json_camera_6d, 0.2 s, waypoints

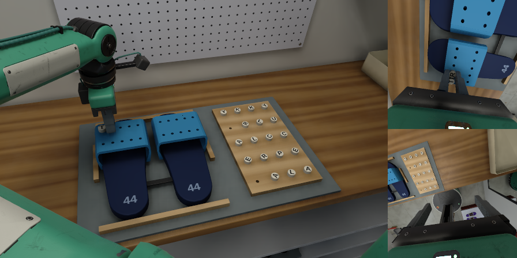R 414 -208 471, -2 72 69, 99 -9 13, 110. L -194 -11 681, -2 72 69, 25 67 -70, 15. Camera 565, 3 -72 -69
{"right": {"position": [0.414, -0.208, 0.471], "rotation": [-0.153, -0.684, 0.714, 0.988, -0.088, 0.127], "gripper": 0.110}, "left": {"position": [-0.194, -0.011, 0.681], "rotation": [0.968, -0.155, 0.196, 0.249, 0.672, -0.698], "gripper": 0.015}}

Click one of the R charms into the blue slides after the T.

{"right": {"position": [0.415, -0.207, 0.471], "rotation": [-0.153, -0.684, 0.713, 0.988, -0.088, 0.128], "gripper": 0.110}, "left": {"position": [-0.192, -0.010, 0.683], "rotation": [0.968, -0.156, 0.195, 0.249, 0.672, -0.698], "gripper": 0.000}}
